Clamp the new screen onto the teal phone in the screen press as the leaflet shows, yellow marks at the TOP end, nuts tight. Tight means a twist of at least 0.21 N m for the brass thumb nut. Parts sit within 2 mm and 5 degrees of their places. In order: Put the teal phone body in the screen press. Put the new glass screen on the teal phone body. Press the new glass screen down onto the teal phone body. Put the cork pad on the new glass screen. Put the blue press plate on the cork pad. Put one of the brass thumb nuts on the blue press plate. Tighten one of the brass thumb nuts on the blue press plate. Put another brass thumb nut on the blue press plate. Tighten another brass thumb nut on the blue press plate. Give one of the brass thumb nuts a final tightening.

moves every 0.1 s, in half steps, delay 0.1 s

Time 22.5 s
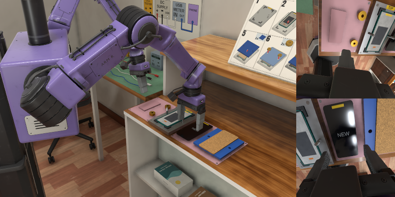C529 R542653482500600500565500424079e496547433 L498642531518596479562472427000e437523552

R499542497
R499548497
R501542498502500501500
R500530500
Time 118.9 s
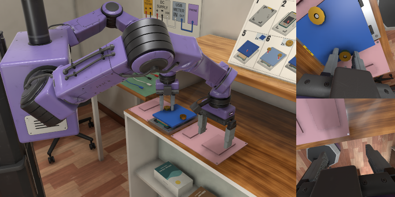C529 R555640439500600501564501423094e503545386 L522656517500600500405500470035e464562564

L500498500500362500500e507464475
L500498500500364500500
L498500499499378502500
L500500500500452500500
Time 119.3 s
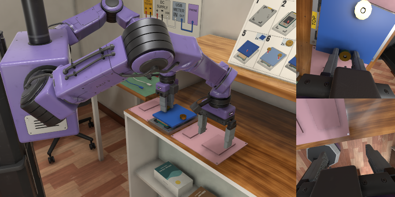C529 R555640439500600501564501423094e503545386 L522656517500600500453500412035e465556559

L500500500500538500465e497514512
L500500500500602500500
L498500499499624502500e492540532
L498500499500628500500
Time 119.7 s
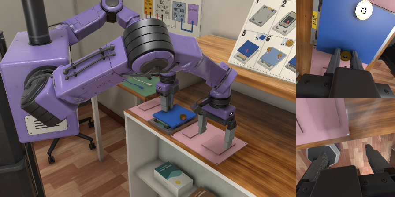C529 R555640439500600501564501423094e503545386 L522656517500600500414500448027e464559562

L498500499500628500500e492540527
L498500499500628500500
L498500499500630500500
L498500499500630500500e494534519
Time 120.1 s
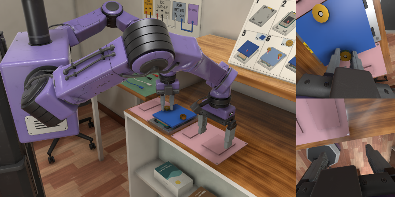C529 R555640439500600501564501423094e503545386 L522656518500600500403500523025e463565566

L498500499500628500500
L498500499500628500500e494538517
L498500499500630500500
L498500499500630500500
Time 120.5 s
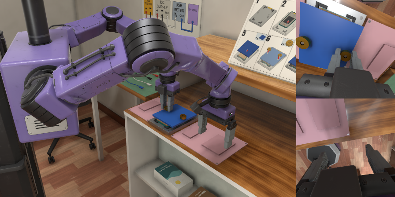C529 R555640439500600501564501423094e503545386 L522656517500600500445500584028e463571568

L500500500500624500500e496528509
L500500500500588500500
L500500500500546500500
hold
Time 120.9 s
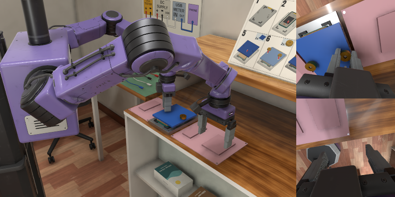C529 R555640439500600501564501423094e503545386 L522656517500600500490500599025e462574570

hold
L500500500
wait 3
L500500500500546500500
L500500500500590500500e498522505
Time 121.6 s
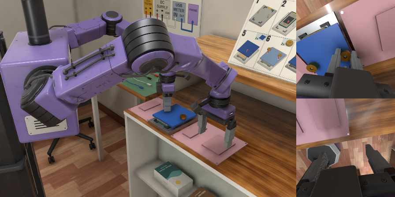C529 R555640439500600501564501423094e503545386 L522656517500600500491500600025e462574570

L500500500500624500500
L500500500500624500500
L500500500500588500500e495522506
L500500500500546500500
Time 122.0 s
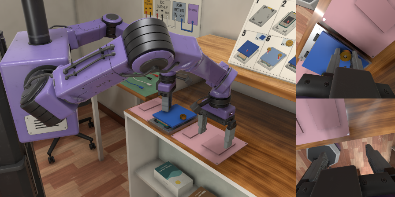C529 R555640439500600501564501423094e503545386 L522656518500600500559500581025e461578571

hold
hold
hold
hold
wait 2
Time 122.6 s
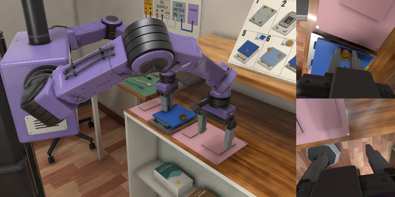C529 R555640439500600501564501423094e503545386 L522656518500600500563500577025e461580571

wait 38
L498500499500502500515
hold
hold
L500500500
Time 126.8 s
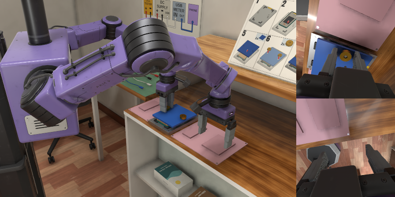C529 R555640439500600501564501423094e503545386 L522656518500600500564500577040e461580571

hold
L500488500
L499470497500500500521
L495444487
L488424473500502500529
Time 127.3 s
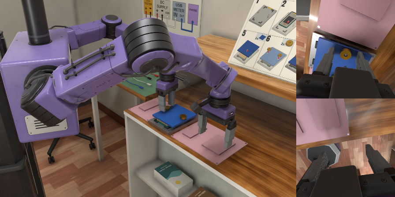C529 R555640439500600501564501423094e503545386 L522652517500600500564500577061e461577571

L482412461
L479410455500502500510e503454488
L481424460
L485442469
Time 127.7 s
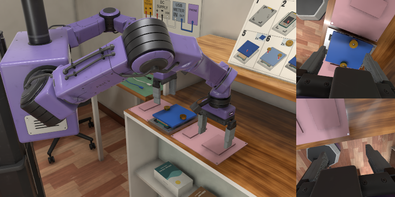C529 R555640439500600501564501423094e503545386 L518637510501600500565499576094e461569570

L493466481
L497484492
hold
hold
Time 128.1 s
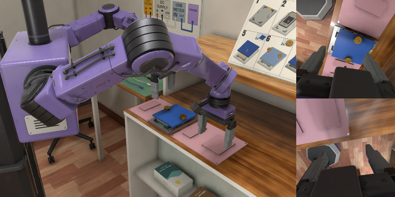C529 R555640439500600501564501423094e503545386 L517632508500600500565500576094e461566569

hold
hold
hold
hold
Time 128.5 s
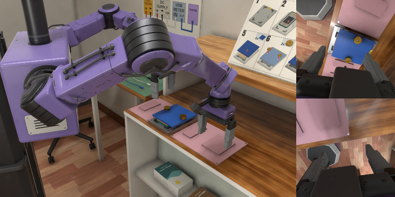C529 R555640439500600501564501423094e503545386 L517632508500600500565500576094e461566569

hold
hold
hold
